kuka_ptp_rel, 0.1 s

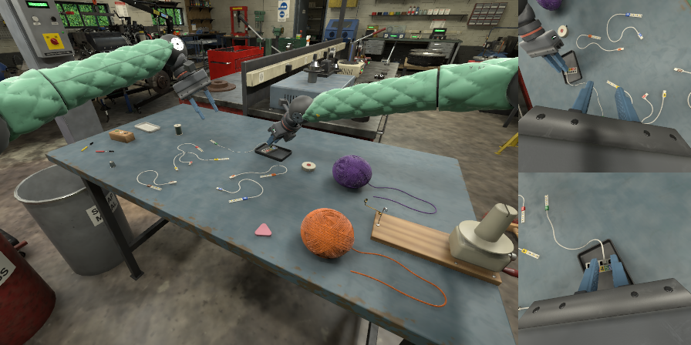R joints 112 40 -123 95 -93 34 -152, 955 -171 50, 55 33 -76, 52 -85 0, 22. L joints 98 26 -87 67 124 -92 -125, 918 58 188, -26 -45 -86, -24 89 -39, 40. Torso joints 527. Camera 150 -12 446, 83 -11 -55, -13 -99 0

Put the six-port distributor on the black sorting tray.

R: PTP_REL {A1 1.37, A2 1.03, A3 0.26, A4 1.18, A5 0.83, A6 1.12, A7 -0.47}
R: GRIP(44.4)
